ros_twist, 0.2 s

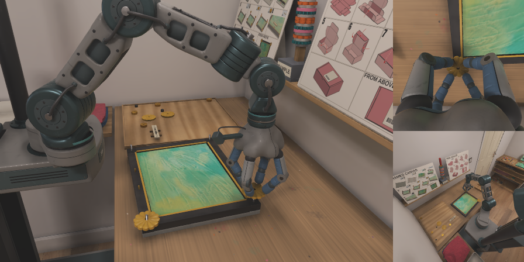R 537 -282 83, 0 0 -100, 71 71 0, 36, tips 0 -29 156, 28 0 156, 0 27 156, -28 0 156. Base. Camera 256 -844 520, 21 87 -44, 97 -23 1

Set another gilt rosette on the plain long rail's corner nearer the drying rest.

twist: {linear: {x: 0.003, y: 0.000, z: -0.013}, angular: {x: 0.00, y: 0.00, z: 0.00}}
gripper: {position: 0.022}
thumb: {thumb_x: 0.000, thumb_y: 0.000, thumb_z: 0.000}
index: {index_x: 0.000, index_y: 0.000, index_z: 0.000}
middle: {middle_x: 0.000, middle_y: 0.000, middle_z: 0.000}
ring: {ring_x: 0.000, ring_y: 0.000, ring_z: 0.000}
cmd_vel: {linear: {x: 0.000, y: 0.000}, angular: {z: 0.00}}
